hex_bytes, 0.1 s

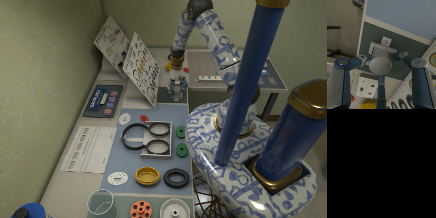R 71 800 1010, 1 100 0, -97 1 24, 58, tips 0 -36 146, 32 19 147, -32 18 146. Base. Camera 843, 0 69 73, 100 0 0

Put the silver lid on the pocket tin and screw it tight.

7FF806808808801579980800800800800800800800800800800800800
